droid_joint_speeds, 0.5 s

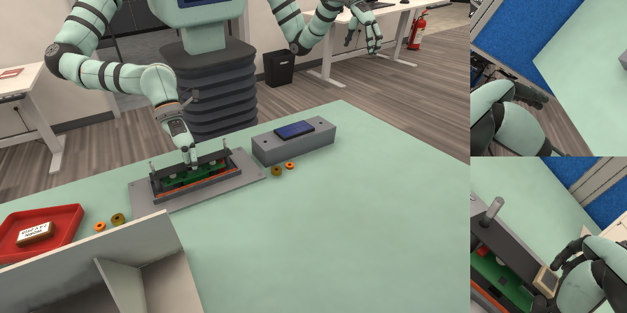R joints 34 49 -48 100 47 -74 77, 503 -230 908, 1 1 -100, 100 -1 1, 23, tips 13 15 90, 14 64 91, 5 37 57. L joints 17 17 18 128 75 -140 54, 413 328 1054, 0 0 -100, -100 0 0, 81, tips 13 10 103, 18 -89 104, 3 -90 105. Torso joints 358. Base. Camera 1010 -301 1293, -75 27 -60, 40 91 -9

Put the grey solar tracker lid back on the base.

[0.04, 0.06, 0.05, 0.10, 0.12, -0.12, 0.03, 0.71, 0.001, 0.002, 0.000, 0.000, 0.000, 0.000, 0.000, -0.002, 0.008, 0.00, 0.00, 0.00, 0.00, 0.00, 0.00, 0.00, 0.00, 0.000, 0.000, 0.000, 0.000, 0.000, 0.000, 0.000, 0.000, 0.000, 0.000, 0.000, 0.000, 0.000]
